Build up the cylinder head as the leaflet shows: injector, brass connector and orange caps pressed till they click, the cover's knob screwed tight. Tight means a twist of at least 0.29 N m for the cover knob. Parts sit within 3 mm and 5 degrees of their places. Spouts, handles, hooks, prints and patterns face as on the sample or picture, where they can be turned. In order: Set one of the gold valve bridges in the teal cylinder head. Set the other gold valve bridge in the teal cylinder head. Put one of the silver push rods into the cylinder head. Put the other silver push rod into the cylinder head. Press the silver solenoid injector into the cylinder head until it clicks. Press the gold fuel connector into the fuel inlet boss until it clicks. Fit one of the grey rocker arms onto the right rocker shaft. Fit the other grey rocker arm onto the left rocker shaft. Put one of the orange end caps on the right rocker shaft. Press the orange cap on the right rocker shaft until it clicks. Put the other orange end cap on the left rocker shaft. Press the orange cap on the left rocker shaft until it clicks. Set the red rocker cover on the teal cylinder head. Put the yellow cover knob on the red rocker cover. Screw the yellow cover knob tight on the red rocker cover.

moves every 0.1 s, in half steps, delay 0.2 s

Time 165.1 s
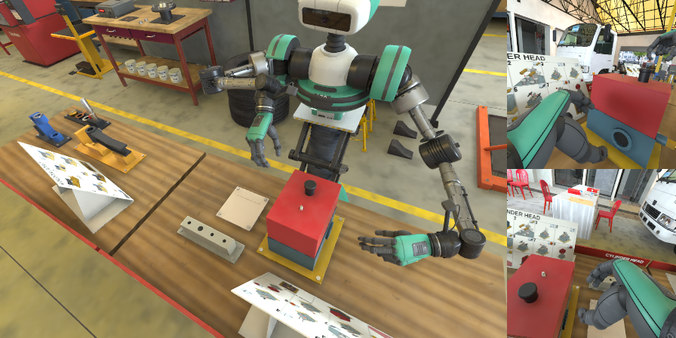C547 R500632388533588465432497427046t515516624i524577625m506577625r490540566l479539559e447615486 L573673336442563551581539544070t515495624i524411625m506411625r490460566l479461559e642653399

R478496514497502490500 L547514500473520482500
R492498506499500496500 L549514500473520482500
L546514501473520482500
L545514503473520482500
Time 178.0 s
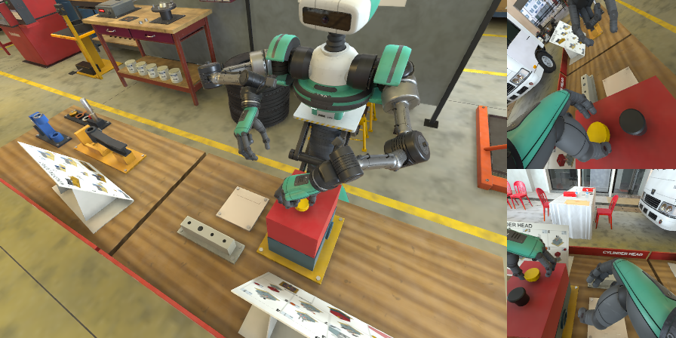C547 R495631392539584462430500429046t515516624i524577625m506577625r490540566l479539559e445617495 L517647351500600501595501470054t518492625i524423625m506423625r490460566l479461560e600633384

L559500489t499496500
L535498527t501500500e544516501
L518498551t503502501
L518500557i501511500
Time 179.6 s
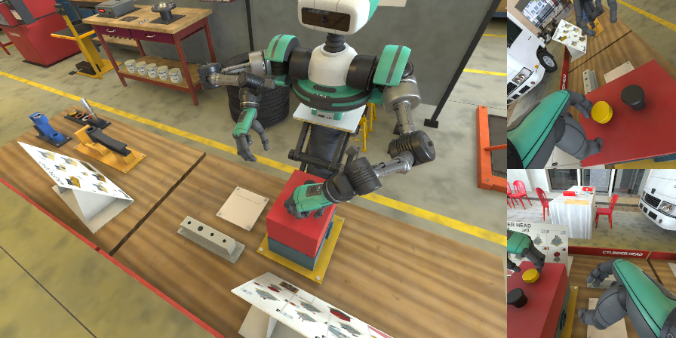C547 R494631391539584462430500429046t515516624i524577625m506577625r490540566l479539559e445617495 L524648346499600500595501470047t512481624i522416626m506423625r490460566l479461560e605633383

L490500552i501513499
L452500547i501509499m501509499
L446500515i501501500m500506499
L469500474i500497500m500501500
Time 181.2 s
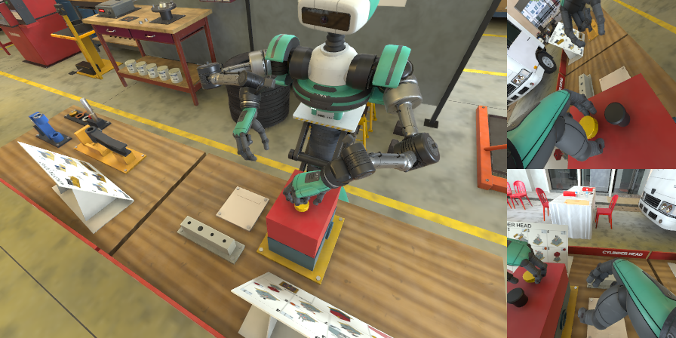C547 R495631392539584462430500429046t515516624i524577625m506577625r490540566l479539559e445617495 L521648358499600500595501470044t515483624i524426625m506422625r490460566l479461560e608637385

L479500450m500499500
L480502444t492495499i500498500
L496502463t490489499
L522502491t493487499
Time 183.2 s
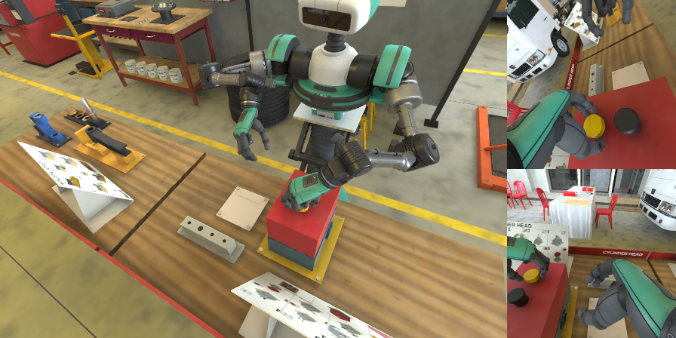C547 R495631392539584462430500429046t515516624i524577625m506577625r490540566l479539559e445616495 L522648353500600500600500493045t515483625i524423625m506423625r490460566l479461560e610638385

L501500498500488500500
L500500500500494500500
hold
hold
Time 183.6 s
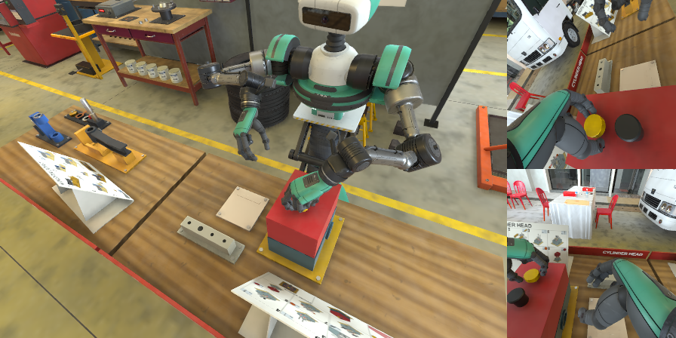C547 R495631392539584462430500429046t515516624i524577625m506577625r490540566l479539559e445616495 L522648353499600500600501506045t515483625i524423625m506423625r490460566l479461560e612639385

Lt500494500i500504500m500505500
Lt500489500i500510500m500510500
Lt500496499i500501500m500501500
Lt501486497i499506499m500506498r500500498l500500498
Lt503472491i498512497m499512495r500500497l501500497
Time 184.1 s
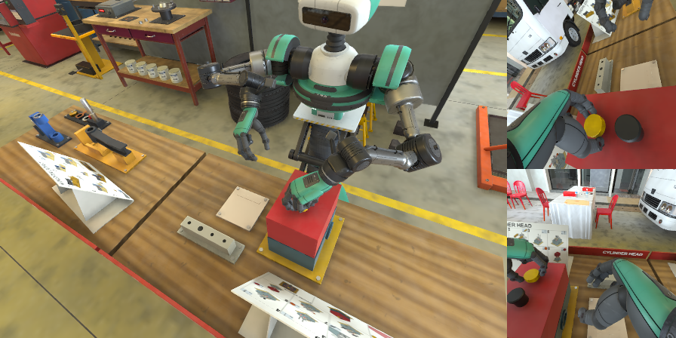C547 R495631392539584462430500429046t515516624i524577625m506577625r490540566l479539559e445616495 L521648353499600500600501507035t515478625i524428626m506428626r490460566l479461560e612639385

Lt504462485i498519495m499518493
Lr500500497l501499497
Lt504463485i498520494m500519493r500500497
Ll501500498
Lr500500497l500500498
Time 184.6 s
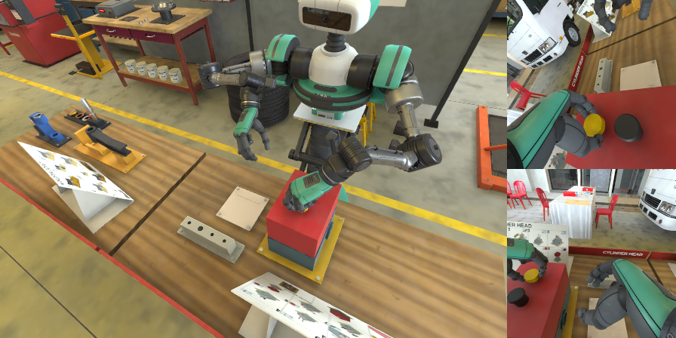C547 R495631392539584462430500429046t515516624i524577625m506577625r490540566l479539559e445616495 L522649353499600500600501506032t515475624i524428625m506428625r490460562l479461556e612639385

Ll500500498
L499498502500506500500
L499498502500520500500r500499498l500499498
L499498502500532500500
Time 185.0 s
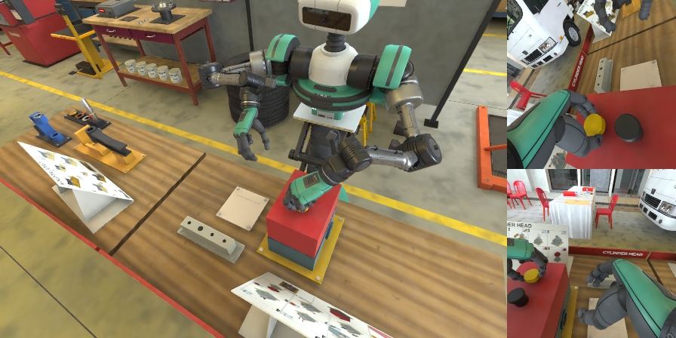C547 R495631391539584462430500429046t515516624i524577625m506577625r490540566l479539559e445616495 L522648353499600500600501505031t515475624i525429625m506429625r491460559l479460553e612639385

L499498502500534500500
L499498502500534500500r499499498l500499499
L499498502500532500500
L499498502500528500500
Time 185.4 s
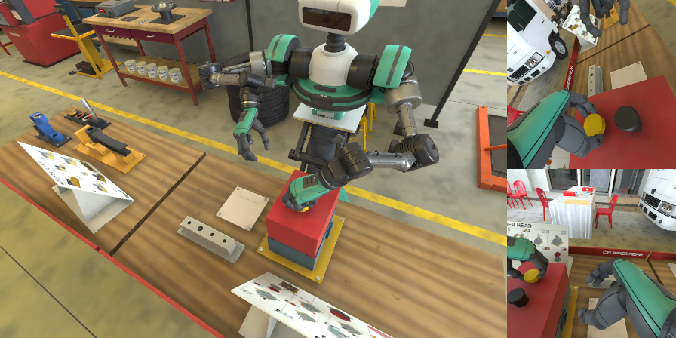C547 R495631391539584462430500429046t515516624i524577625m506577625r490540566l479539559e445616495 L522648353500600500598500482031t515475624i525429625m506429625r490459557l479459552e608637384

L499498502500526500500
L499498502500524500500r500498499
L499498502500524500500
L499498502500524500500
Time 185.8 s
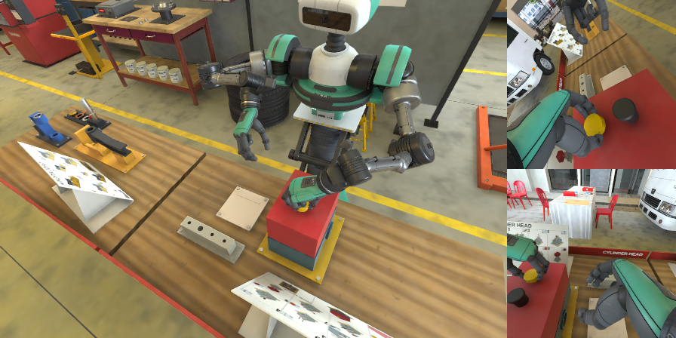C547 R495631391539584462430500429046t515516624i524577625m506577625r490540566l479539559e445616495 L522648353499600500593500463031t515475624i525429625m506429625r490458556l478459551e605635384

L499498502500524500500
L499498502500524500500
L499498502500524500500
L501498503500522500500
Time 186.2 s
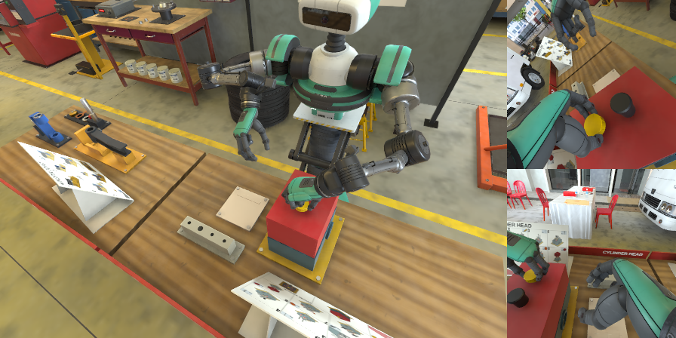C547 R495631391539584462430500429046t515516624i524577625m506577625r490540566l479539559e445616495 L521649352499600500585500447031t516475624i525429625m506429625r490457556l478459551e600632384

L501498503500524500500
L501498503500524500500
L501498503500524500500
L501498503500524500500
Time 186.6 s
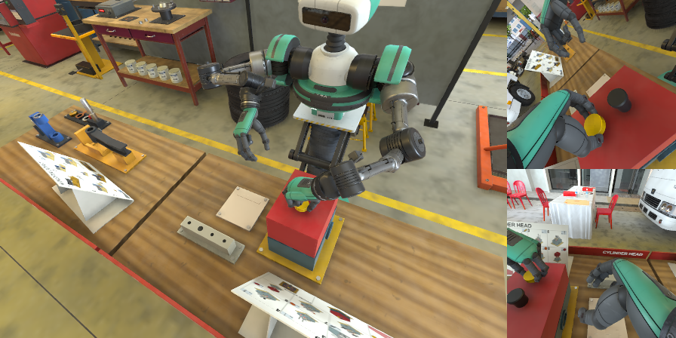C547 R494631391539584462430500429046t515516624i524577625m506577625r490540566l479539559e445616495 L521649352499600500575501433031t517475624i525429625m506429625r490457556l478459551e596629384

L501498503500524500500
L501498503500520500500
L501498503500512500500t500462484i497520494m500517494
hold
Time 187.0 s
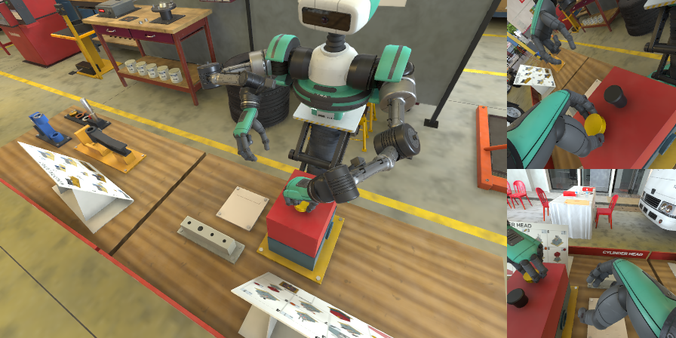C547 R494631391539584462430500429046t515516624i524577625m506577625r490540566l479539559e445616495 L521649352499600500564501423031t518475624i524429625m506430625r490457556l478459551e592626384

hold
L503498503500506500500
L501498503500510500500t499462484
L501498503500510500500
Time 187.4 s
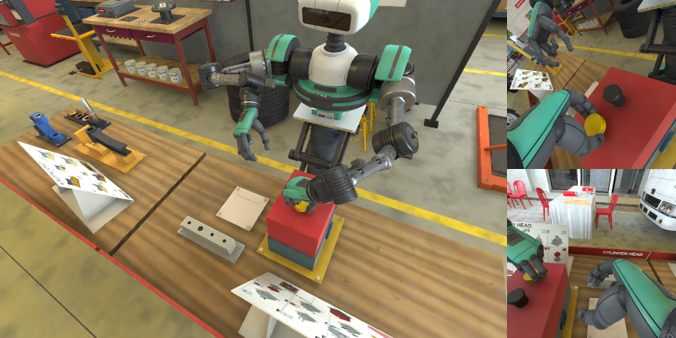C547 R495631391539584462430500429046t515516624i524577625m506577625r490540566l479539559e445616495 L521649352499600500561501420031t517475624i524429625m506430625r490457556l478459551e591625385

L501498503500508500500
hold
L501498503
Lt499463484
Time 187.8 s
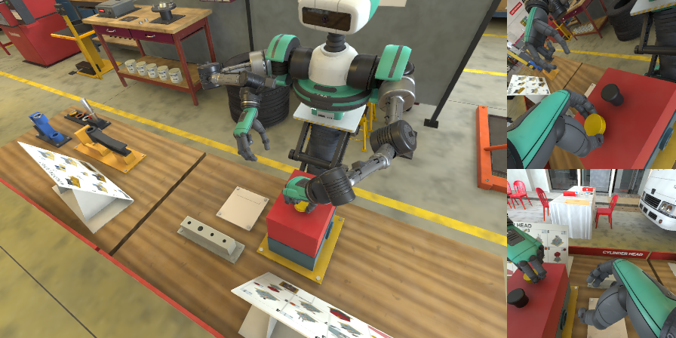C547 R495631391539584462430500429046t515516624i524577625m506577625r490540566l479539559e445616495 L521649352498600500556501417031t517475624i524429625m506429625r490457556l478459551e589623385

hold
Lt499471490i498515496m500513495
Lt500490498i499505499m500505499
L501498503500502500500t501500500i500499500m500499500
Lt500501500i500498500m500499500
Lt500501500i500498500m500498500
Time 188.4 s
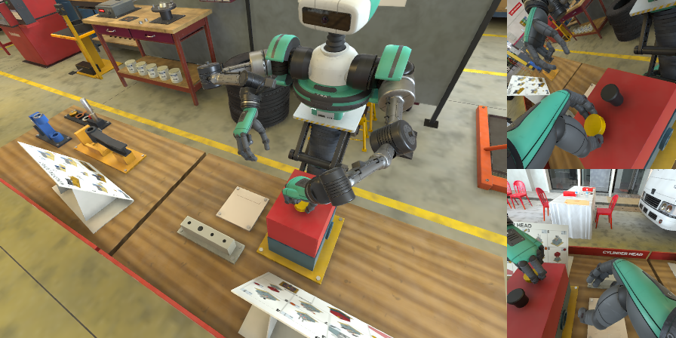C547 R495631391539584462430500429046t515516624i524577625m506577625r490540566l479539559e445616495 L521648353498600500556501417034t516477625i524428625m506429625r490457556l478459551e589624385

Lt500501500i500498500m500497500
Lt500506499i500495500m500494500r500501501l500501501
Lt500507499i500495500m501492500r500501502l500501504
Lt499505500i500497500m501496500r500502506l500501503
Lt499501500i499500500m501500500r500501504l501501506
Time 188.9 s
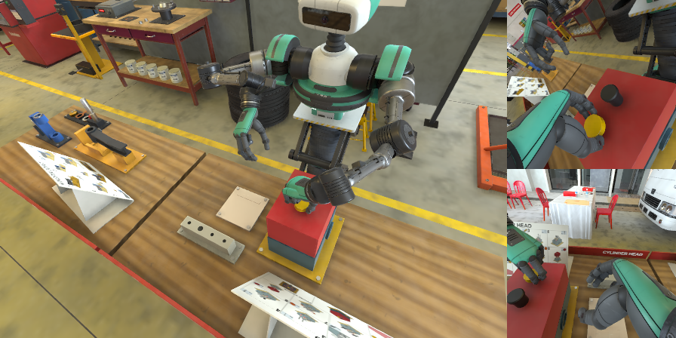C547 R495631392539584462430500429046t515516624i524577625m506577625r490540566l479539559e445616495 L521648353499600500556501417042t516481624i524424625m506424625r490457556l478459552e589623385

Li500501500r500501507l501501504
Lm500502500r500501505l501501504
Lr500501504l500500502
hold
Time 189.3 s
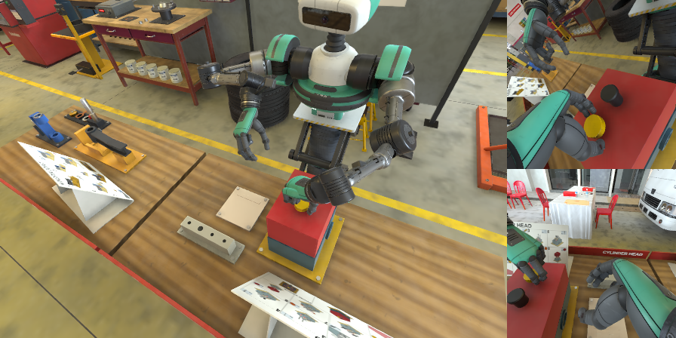C547 R495631392539584462430500429046t515516624i524577625m506577625r490540566l479539559e445616495 L521648353499600500556501417047t515484624i523423625m507422625r490459562l479460557e589623385

Lr500500501l500500501
hold
L500500500500494500500
L500500500500488500500
L500498500500480500500
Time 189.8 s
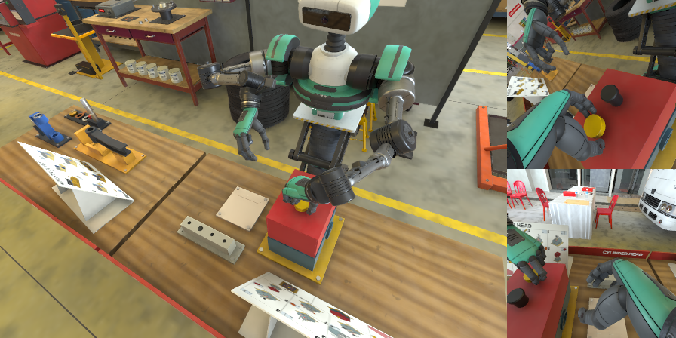C547 R495631392539584462430500429046t515516624i524577625m506577625r490540566l479539559e445616495 L521648353499600500556501417046t515484624i524423625m507423625r490460566l478461560e589623385

L500498500500474500500e528516493
L502500501500470500500
L502500501500468500500
L499498502500466500500
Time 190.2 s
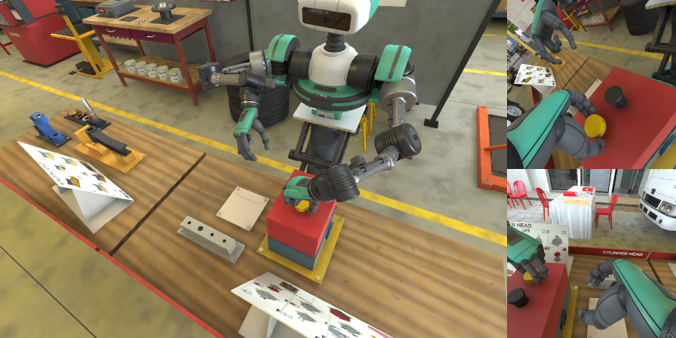C547 R495631392539584462430500429046t515516624i524577625m506577625r490540566l479539559e445617495 L521648353499600500571500429046t515484624i524423625m507423625r490460566l478461560e595627384

L499498502500466500500
L500500500500466500500
L500500500500468500500
L500498500500470500500
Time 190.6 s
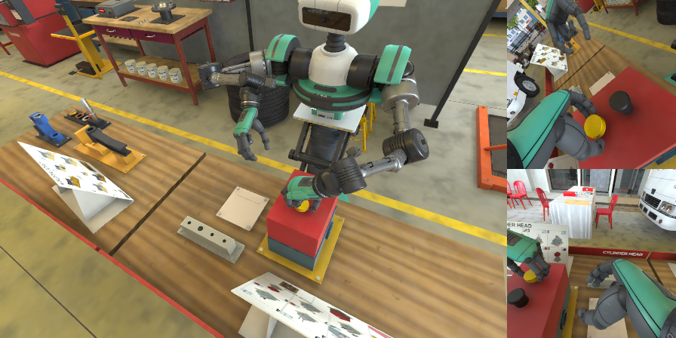C547 R495631392539584462430500429046t515516624i524577625m506577625r490540566l479539559e445617495 L521648353499600500586500449046t515484624i524423625m507423625r490460566l478461560e601632384

L500500500500474500500
L502500501500480500500
L499500497500486500500
L495498479
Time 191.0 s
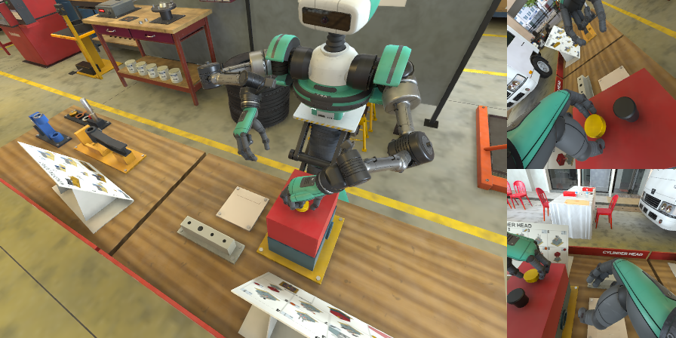C547 R495631392539584462430500429046t515516624i524577625m506577625r490540566l479539559e445617495 L521648353500600500594500466046t515484624i524423625m507423625r490460566l478461560e605635384

L495498460
L510500459
L526500473
L526500505
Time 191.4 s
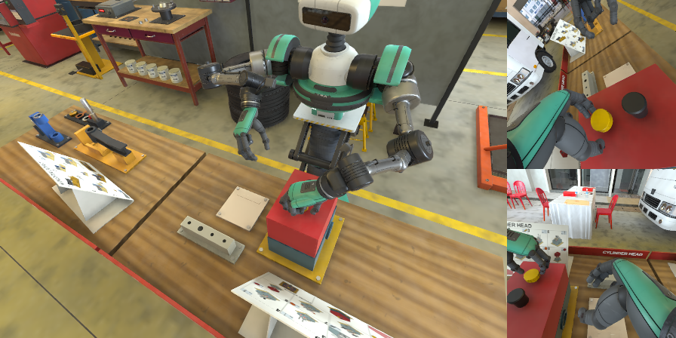C547 R494631392539584462430500429046t515516624i524577625m506577625r490540566l479539559e445617495 L521648346500600500595500469046t515484624i524423625m507423625r490460566l478461560e603632383

L517500536e534516501
L516500550i500508500
L515500560i502510500
L482498568i505512500
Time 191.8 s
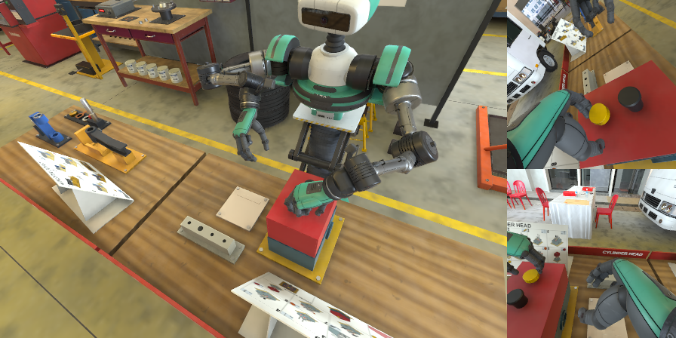C547 R494631391539584462430501429046t515516624i524577625m506577625r490540566l479539559e445617495 L524648349499600499596501471050t515484624i518415625m506423625r490460566l478461560e609635383

L451498567i506515500
L453496536i504510499m502499500
L474496478i501499500m501500500
L478500448t501492500i500495500
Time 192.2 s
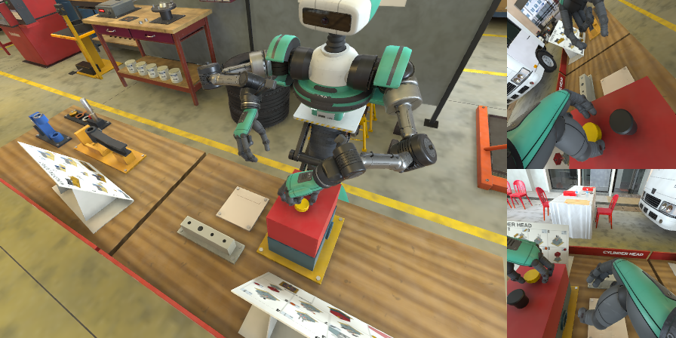C547 R495631391539584462430500429046t515516624i524577625m506577625r490540566l479539559e445617495 L519648358500600499595500470048t514488624i523427625m506423625r490460566l478461560e607637384

L480500444t496490500
L502500465t490488500
L524500485t484485500
L528502504t483485500
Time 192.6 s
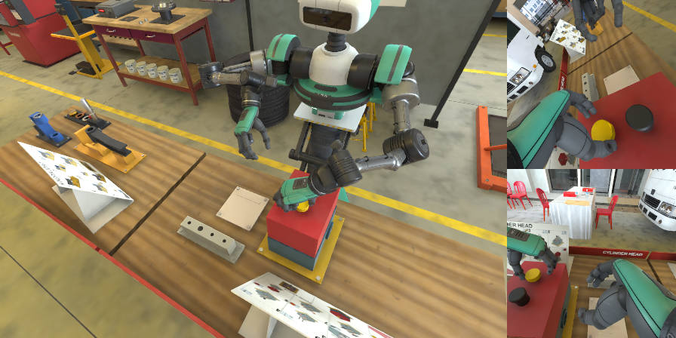C547 R495631392539584462430500429046t515516624i524577625m506577625r490540566l479539559e445617495 L516648351500600501595500470055t534493624i524424625m507423625r490460566l478461560e600632384

L521502518t485489499
L512498519500496500500t490497499
L504498512500490500500
L501498504500484500500t498502500
